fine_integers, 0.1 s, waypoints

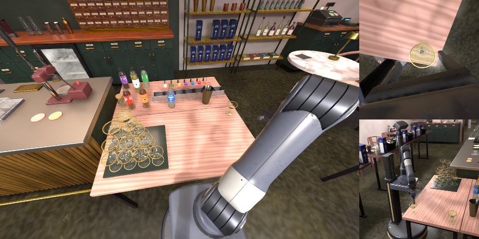R 338 -366 148, 1 1 -100, 49 -87 -1, 98. Base. Head -7 48. Camera 19 142 777, 66 -8 -74, -12 -99 0
33823,-36623,14842,-30279,-7935,-228,9759,0,0,0,-1228,8369

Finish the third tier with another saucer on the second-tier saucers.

33771,-37890,12640,-30262,-8131,-77,9759,7,-55,-1,-1269,8355
